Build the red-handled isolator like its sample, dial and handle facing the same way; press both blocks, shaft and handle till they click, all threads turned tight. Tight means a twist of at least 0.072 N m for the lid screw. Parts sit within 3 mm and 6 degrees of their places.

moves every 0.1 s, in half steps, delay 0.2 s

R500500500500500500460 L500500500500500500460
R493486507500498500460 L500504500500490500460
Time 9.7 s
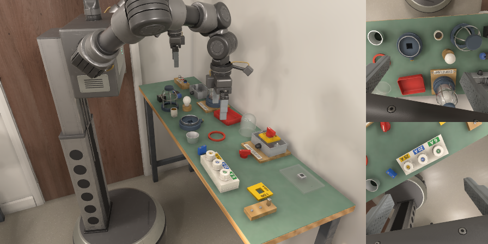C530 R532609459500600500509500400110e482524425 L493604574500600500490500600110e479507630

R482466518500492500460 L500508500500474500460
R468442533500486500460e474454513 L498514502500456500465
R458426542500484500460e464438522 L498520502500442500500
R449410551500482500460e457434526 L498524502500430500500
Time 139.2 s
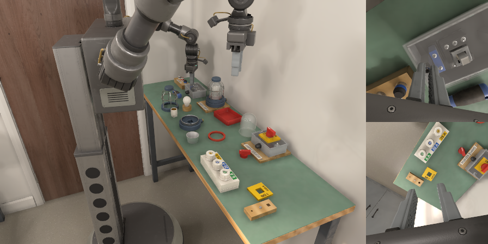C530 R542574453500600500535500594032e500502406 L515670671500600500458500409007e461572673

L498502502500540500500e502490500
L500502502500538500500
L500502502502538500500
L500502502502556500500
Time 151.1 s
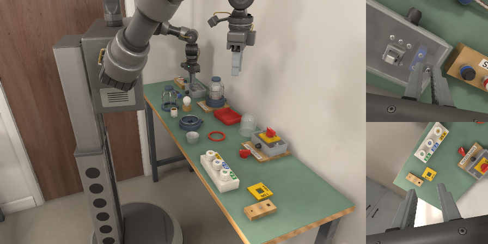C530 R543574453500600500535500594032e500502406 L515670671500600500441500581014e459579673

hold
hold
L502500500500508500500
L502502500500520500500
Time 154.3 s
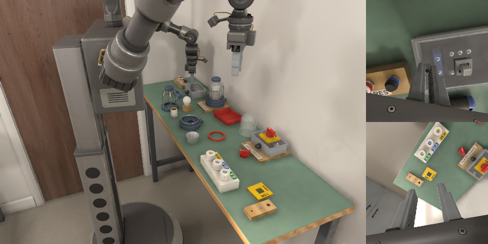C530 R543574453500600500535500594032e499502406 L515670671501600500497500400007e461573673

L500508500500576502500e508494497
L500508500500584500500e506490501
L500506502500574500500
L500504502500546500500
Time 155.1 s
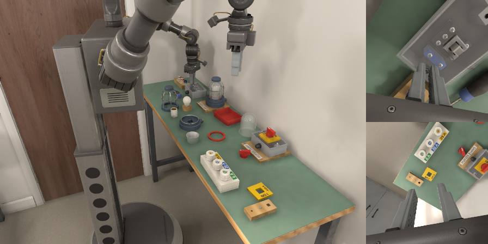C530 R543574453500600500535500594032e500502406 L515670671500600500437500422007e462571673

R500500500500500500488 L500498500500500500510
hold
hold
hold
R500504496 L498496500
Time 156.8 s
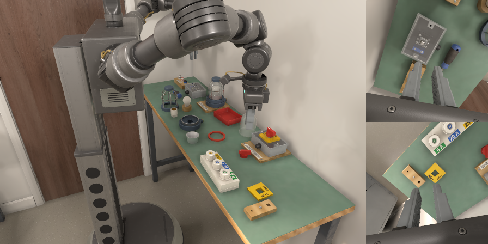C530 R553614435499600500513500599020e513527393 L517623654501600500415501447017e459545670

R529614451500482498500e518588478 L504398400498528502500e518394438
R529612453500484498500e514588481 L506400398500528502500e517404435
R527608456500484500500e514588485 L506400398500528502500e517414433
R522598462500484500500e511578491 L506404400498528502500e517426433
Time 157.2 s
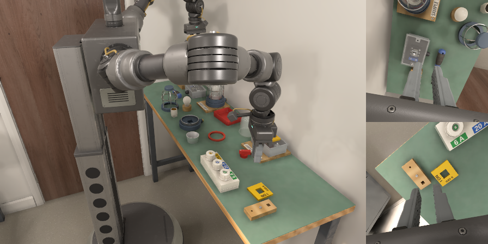C530 R559638425500600500501500600020e518545387 L518602635501600500407501465017e463525660

R519582472500486498500e507560495 L505414412498524502500
R512566481500490498500e504554496 L504428426498520502500
R507546491 L502446444500516500500
R502532496 L502460460500512500500e500466462
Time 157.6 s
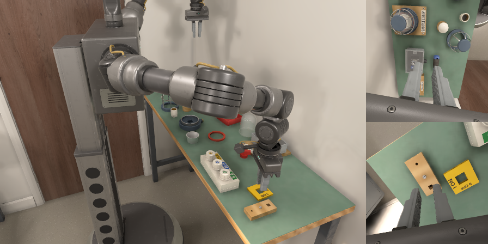C530 R564659417499600500489500599020e521561386 L520582615500600501402500483017e466509647

L502480480e496480476
R500504502 L501492494
L500498500498500500500
R500500502
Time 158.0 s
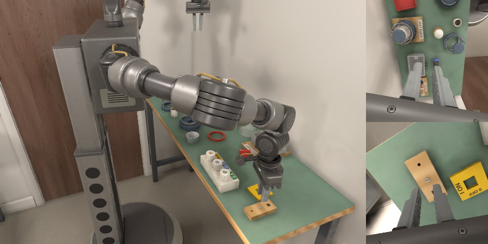C530 R565666416499600500487500599020e521567386 L520574606500600501400500491017e466502639

hold
R500510500
R500530500
R500544500
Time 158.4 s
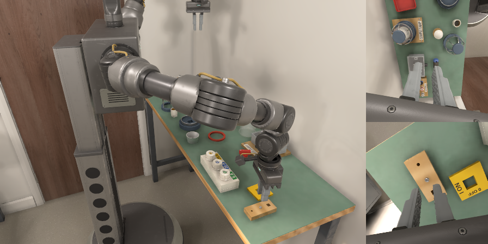C530 R565666416500600500488500599020e521567386 L520573606500600500400500491017e466502639

R500550502500500498500
R500544502
R500534502
R500520500
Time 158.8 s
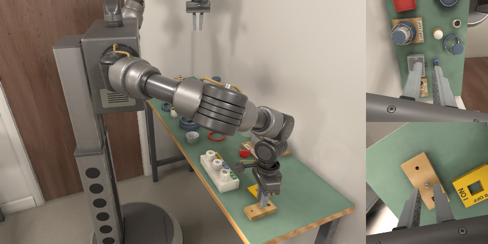C530 R565674416500600500488500599020e523571387 L521573606500600500400500491017e466502639

hold
R500502500
hold
hold
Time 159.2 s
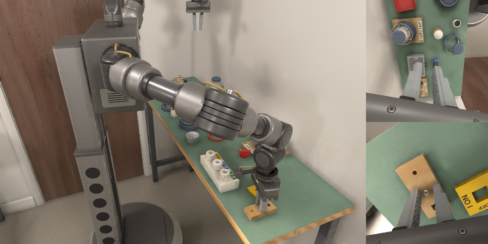C530 R565678416501600500488500599020e523574388 L520573606500600500400500491017e466502639

R500502500500500500480
hold
hold
hold
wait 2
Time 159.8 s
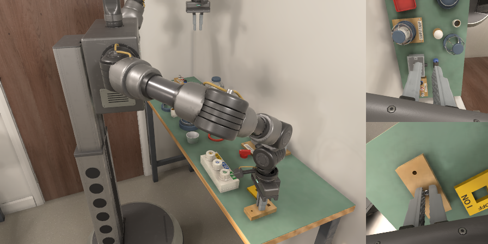C530 R565678417501600500488500599008e523574388 L520573606500600500400500491017e466502639

R500488500
R498464500
R498440504500494502500
R495428514500484502500
R489426533500472502500e500454502
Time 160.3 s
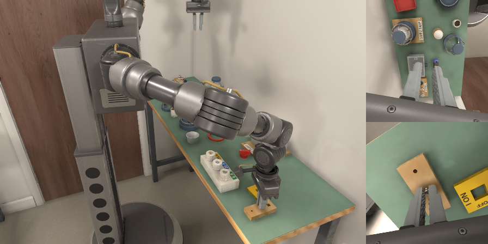C530 R565675416501600500488500599008e523572387 L521573606500600500400500491017e466502639

R480426560500460500500e505452509
R472430582500450500500e516452524
R466434597500444502500e523456531 L500502502
R466442597500448502500e528462539
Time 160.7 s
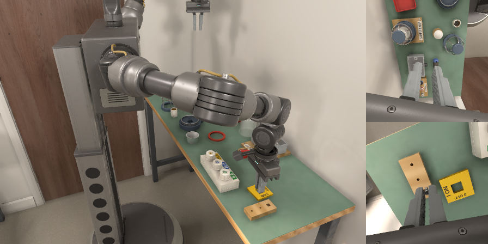C530 R562661423500600500470500595008e522563387 L520573606500600500400500491017e466502639

R469448589500452500500
R475462570500462502500
R483470551500472502500
R489482533500482502500
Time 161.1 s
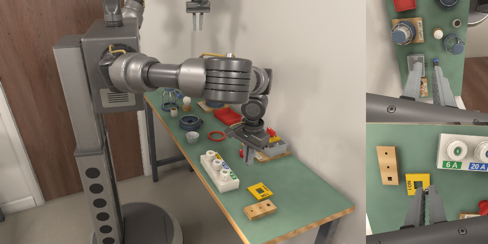C530 R555648442501600499437501578008e527555394 L520574606500600500400500491017e466502639

R495492514
R498498504502498500500
hold
hold
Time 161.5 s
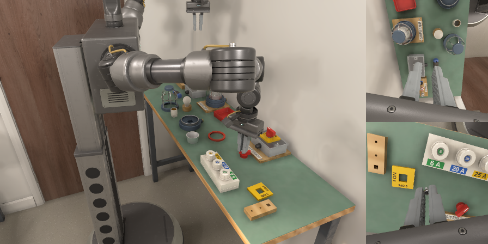C530 R553644449500600499427500568008e530552399 L520574606500600500400500491017e466502639

hold
B500500505
B500500514
B500500525
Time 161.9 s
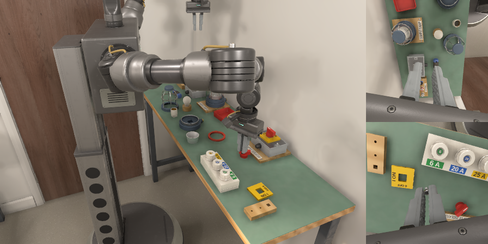C530 R553644449500600500427500568008e529552398 L520573606500600500400500491017e466502639

B500500535
R500498504 L498500504 B500500544
L498500504 B500500553
R500500504 B500500561
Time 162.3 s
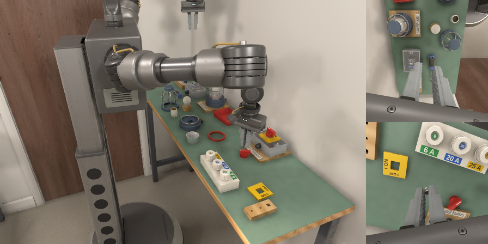C530 R558644459500600500421500562008e537552405 L513573613500600500401500483017e458502641

R500500502 L498500502 B500500567
R500500502 L498500502 B500500572
B500500577
B500500581
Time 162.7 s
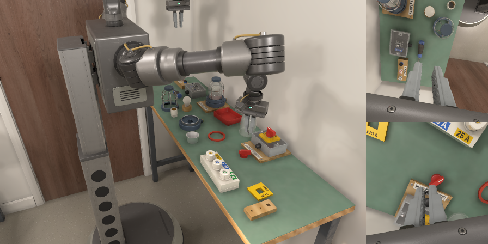C530 R566644485500600500412500547008e554552426 L493574627500600500406500466017e436502645

B500500583
B500500583
B500500581
B500500581
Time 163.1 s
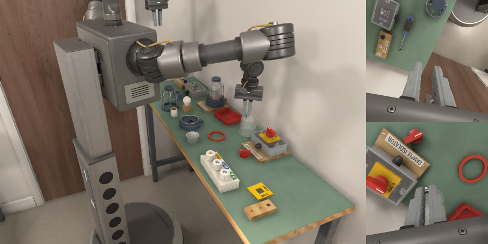C530 R569644518500600500403500524008e571552458 L465574640500600500417500444017e405502643

B500500577
B500500572
B500500565
B500500558
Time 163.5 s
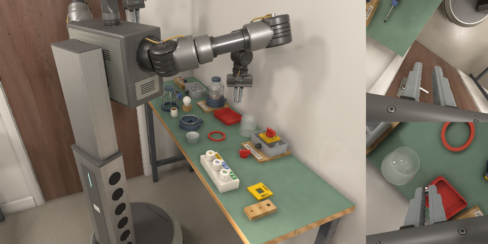C530 R564644551500600500400500501008e581552493 L434574645500600500432500427017e375502634

B500500550
B500500542
R502500498 B500500532
L502500498 B500500522
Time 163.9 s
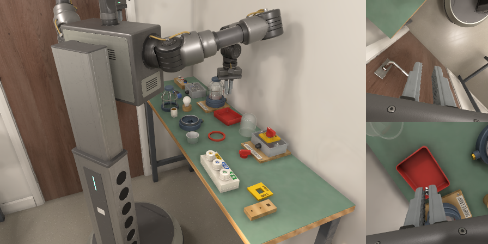C530 R556644573500600500401500485008e582552520 L413574644500600500445500416017e355502623

R502500498 B500500512
R502500496 L504498498
L504498500
hold
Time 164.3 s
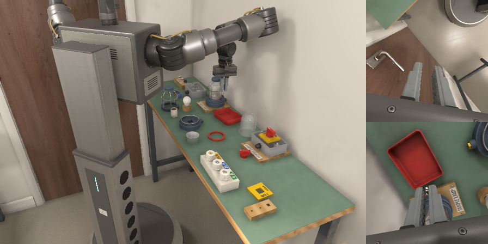C530 R553644580500600500402500479008e581552531 L405574643500600500450500413017e348502618

hold
hold
hold
hold
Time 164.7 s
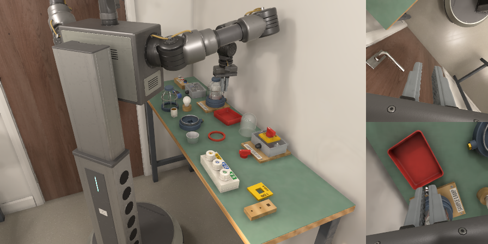C530 R553644579500600500402500479008e581552531 L406573643500600500450500413017e348502618

hold
R478502504500490500500
R449502511500480500500
R422504520500470500500
R407506529500464500500
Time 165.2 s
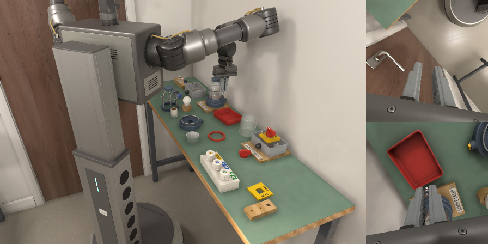C530 R552644580500600500403500477008e581552532 L406573643500600500450500413017e348502618

R393508541500458500500
R388508553500454500500e437494606
R397510566500454500500e429498605
R412510577502456502500e426500593
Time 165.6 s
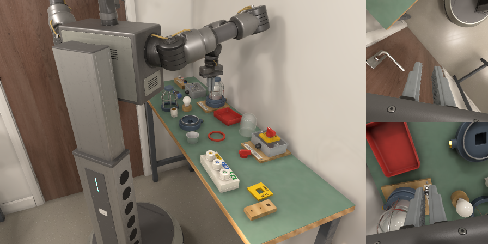C530 R534645585500600500411500454008e574552547 L406573643500600500450500413017e348502618

R435510588502458502500e432506577
R454512594500458500500
R479514604500458500500
R501516613502456500500
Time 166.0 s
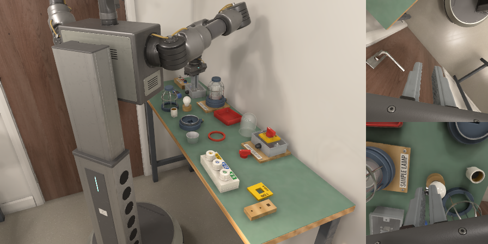C530 R515647600500600500430500429008e559552567 L406573644500600500450500413017e348502618

R522520619502454500500
R538524619502452500500
R547530607502456500500
R549534593502458500500
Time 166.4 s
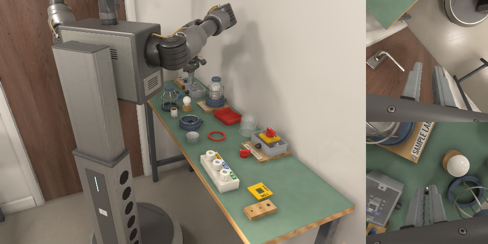C530 R513651623500600499456499410008e545555578 L406573643500600500450500413017e348502618

R545540571502464498500
R535542550502472498500
R521540526502484498500
R509530509
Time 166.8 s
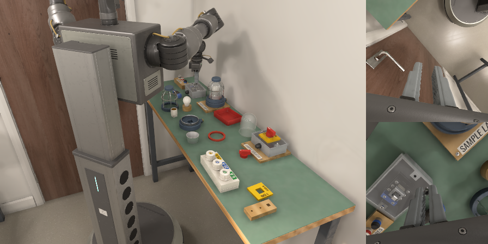C530 R522658642499600499484499401008e533562587 L406573644500600500450500413017e348502618

R504518498500498500500
hold
hold
hold
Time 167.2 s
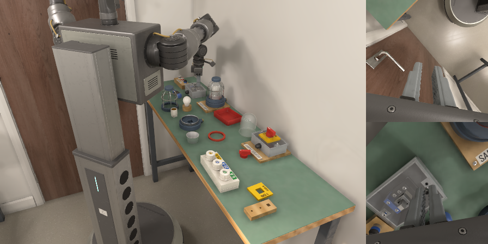C530 R524664646500600500492500400008e529568589 L406573644500600500450500413017e348502618

hold
R500502502
R500506502
R498508502502500500500
R498508502
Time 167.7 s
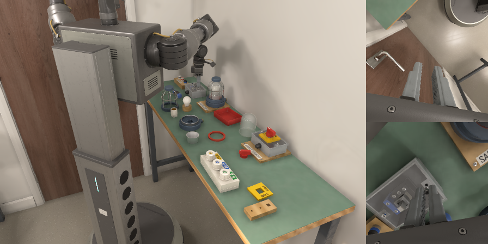C530 R524665646500600500492500400008e529568589 L406573644500600500450500413017e348502618

R498508500
R500510500
R500512500
R500512498
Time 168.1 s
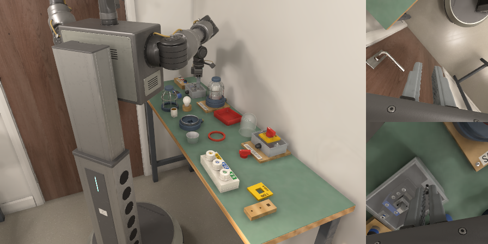C530 R524666646500600501492501400008e529569589 L406573644500600500450500413017e348502618

R500510498
R500510500
R500510500
R500510500
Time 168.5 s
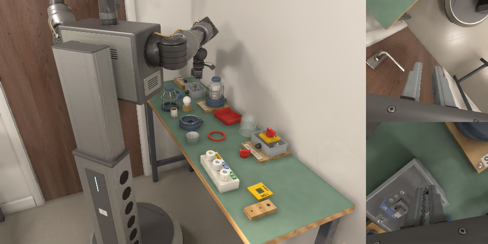C530 R524669646500600501492501400008e528571589 L406573644500600500450500413017e348502618

R500510500500500498500
R500500500500500500500
hold
hold
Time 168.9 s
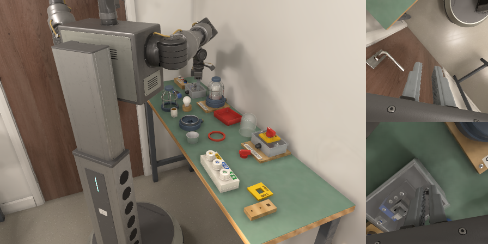C530 R524670646501600501492501400008e527572589 L406573643500600500450500413017e348502618

hold
hold
hold
R500502500500514498500
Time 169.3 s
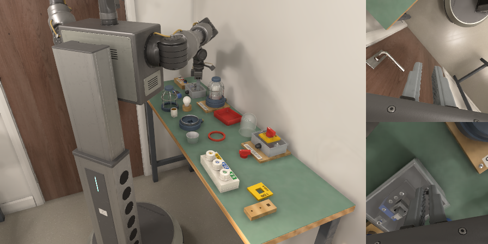C530 R524670646500600501492500400008e528572589 L406573643500600500450500413017e348502618

R500502500498532498500
R500502500500568500500
R500502500500600500500
R502502500500618500500
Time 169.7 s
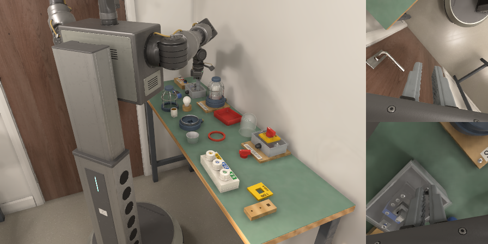C530 R524670646501600500477500403008e527572589 L406573643500600500450500413017e348502618

R502502500500620500500
R500502500502620500500
R500502500502620500500
R500502500500622500500
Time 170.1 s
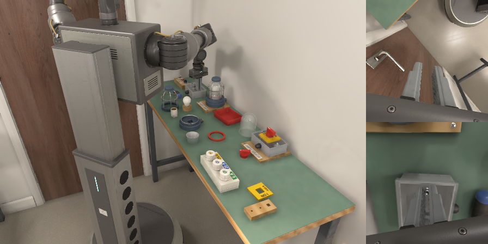C530 R524670646501600500413500451008e527577589 L406573643500600500450500413017e348502618

R502502500500624500500e494512499
R500502500500622500500e498500500
R500502500502620500500
R500502500500622500500e500500496
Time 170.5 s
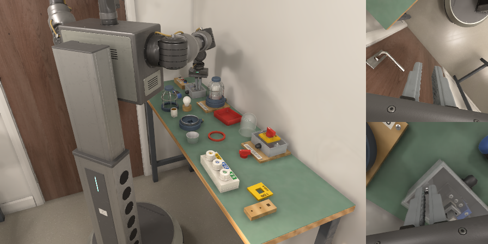C530 R524670646500600500406500534008e527581589 L406573643500600500450500413017e348502618

R502502500500622500500e498498500
R502502500500622500500e500496500
R502502500500620500500e500502500
R502502500500622500500e500502500
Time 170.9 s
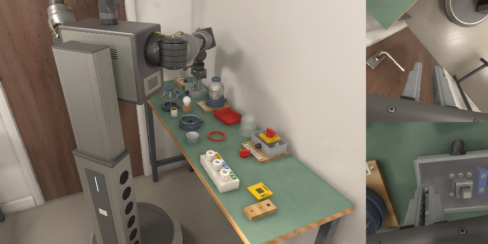C530 R524670646500600500465500594008e527581589 L406573643500600500450500413017e348502618

R500502500500622498500e500498498
R500502500500622498500e500498498
R500502500500622500500e500500498
R500502500500622500500e500502496
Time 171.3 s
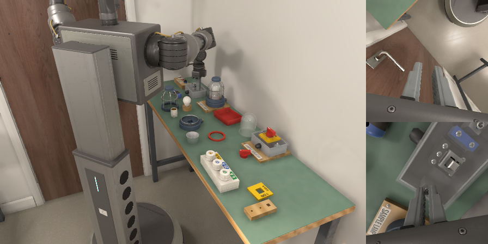C530 R524670646501600500548500588008e527581589 L406573643500600500450500413017e348502618

R500502500500622500500e500502496
R500502500502620500500e504500500
R500500500502620500500e504498500
R500500500500622500500e498498498
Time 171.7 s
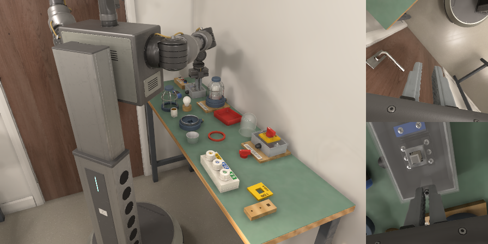C530 R524670646500600500598500521008e528581589 L406573643500600500450500413017e348503617

R500500500500614500500
R500498500500572500500
R500498500500530500500
hold
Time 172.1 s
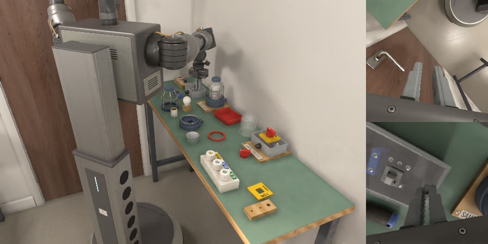C530 R524670646500600500583500444008e528581589 L406574644500600500450500413017e348502618

hold
R500498498500500500510
R500498498500500500507
hold
hold
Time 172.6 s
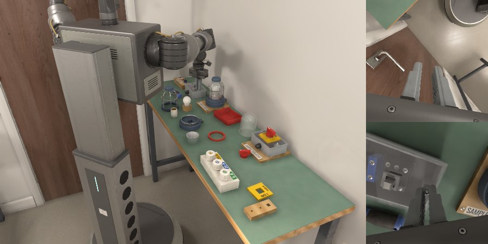C530 R524670646500600500579500439008e527582589 L406573644500600500450500413017e348502618

R500500500500492500500
R500500500500452500500
R500500500500408500500e504478500
R500500500500384500500
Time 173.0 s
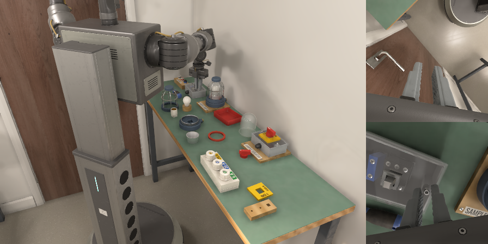C530 R524670646500600500582500443015e528582589 L406573643500600500450500413017e348502618

R500500500500380500500
R500500500500378500500
R500500498500378500500
R500498500500380500500
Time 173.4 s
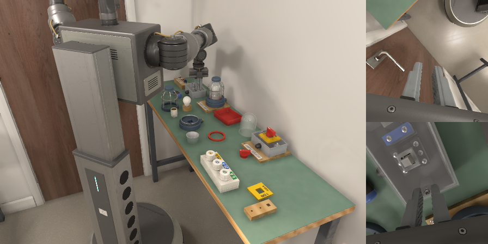C530 R524670646500600500598500521015e528577589 L406573643500600500450500413017e348502618

R500498500498378500500e494490501
R500500500500378500500e498498502
R498500500500378500500e500502500
R500500500500378500500e500500502
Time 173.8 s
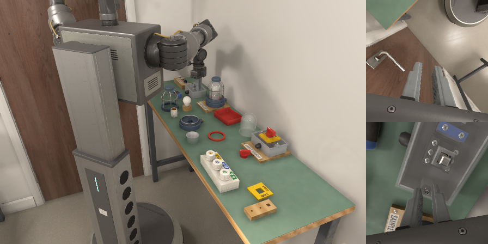C530 R524670646500600500548500588015e528573589 L406574643500600500450500413017e348502618

R500502498500380500500e502500500
R502498500500378500500e502500502
R500498500500376500500e500500500
R498502500500376500500e500500502
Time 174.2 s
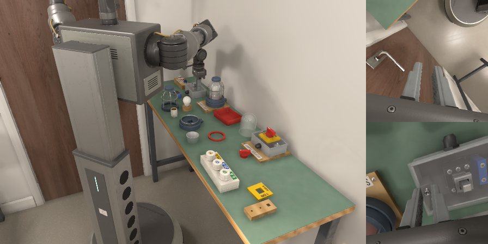C530 R524670646500600500464500593015e528574589 L406573644500600500450500413017e348502618

R500498500500378500500e500496498
R500500498500378500500e502498500
R500500500500378500500e500500500
R502500500500380500500e500500498
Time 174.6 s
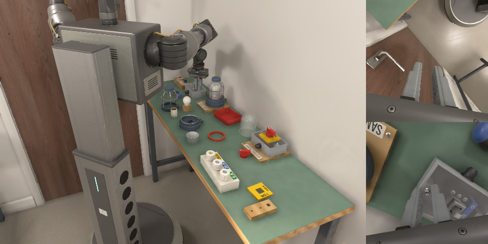C530 R524670646500600500405500532015e528573589 L406573644500600500450500413017e348502618

R500500500500376500500e500500500
R500498500500376500500e502502500
R500500500500376500500e500500500
R500500500498380500500e496502502
